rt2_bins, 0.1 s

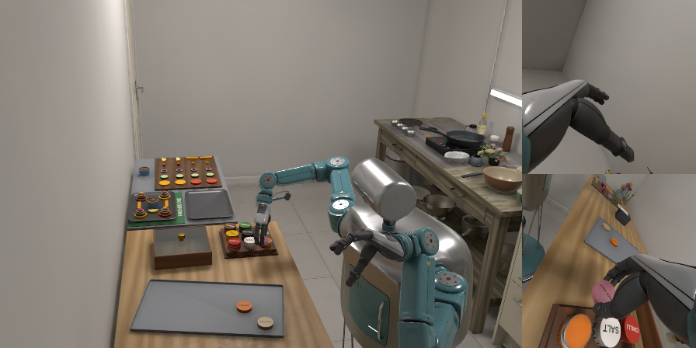R 266 -505 87, 1 1 -100, 67 75 1, 44, tips 15 17 124, 24 76 125, 6 77 125. L 455 260 468, 88 9 -46, -45 -8 -89, 96, tips 15 12 123, 21 -106 124, 4 -106 125. Base. Camera 1036 1012 1059, -41 -83 -38, -90 44 3

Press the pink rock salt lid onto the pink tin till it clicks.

0 120 110 128 128 128 120 178 128 128 128 128 128 128 128 128 128 128 128 128 128 128 128 0 128 128 128 128 128 128 128 128 128 128 128 128
